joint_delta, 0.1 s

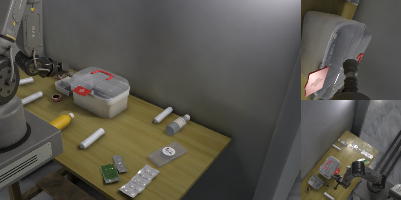R joints -22 35 15 140 41 -58 42, 460 175 893, 85 0 -53, 43 58 69, 40. Torso joints 497. Base. Camera -257 -699 1443, 71 49 -51, 59 -80 6

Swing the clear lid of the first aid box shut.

R515387503495602680385500 B500500500
